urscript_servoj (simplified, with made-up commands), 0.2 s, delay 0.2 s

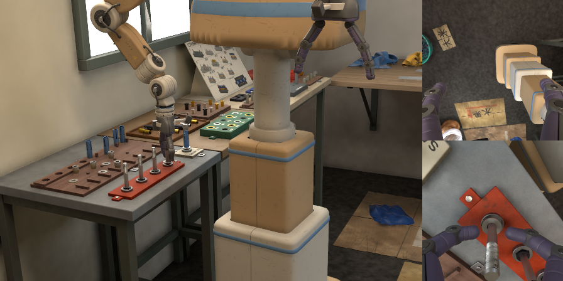R joints 9 62 -113 102 15 -39 40, -19 -382 19, 0 0 -100, 63 78 0, 31, tips 0 -24 130, 0 24 131. L joints 117 48 -102 133 -84 19 -96, 294 285 415, 0 0 -100, 0 -100 0, 126, tips 0 75 146, 0 -74 147. Torso joints 732. Base. Camera 1383 713 641, -79 -53 -30, -54 84 -3
right: servoj([0.1525, 1.0784, -1.9686, 1.7777, 0.2567, -0.6883, 0.7021])
right: rq_move(191)
right: set_thumb([0.000, -0.024, 0.130])
right: set_index([0.000, 0.024, 0.131])
left: servoj([2.0381, 0.8296, -1.7751, 2.3175, -1.4633, 0.3272, -1.6674])
left: rq_move(0)
left: set_thumb([0.000, 0.075, 0.146])
left: set_index([0.000, -0.074, 0.147])
set_torso([0.732])
set_base([0.000, 0.000, 0.0000])

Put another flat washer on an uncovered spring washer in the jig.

right: servoj([0.1696, 1.2565, -1.9781, 2.0372, 0.2996, -0.7616, 0.5471])
right: rq_move(190)
right: set_thumb([0.000, -0.025, 0.130])
right: set_index([0.000, 0.023, 0.131])
set_base([0.000, 0.000, 0.0002])
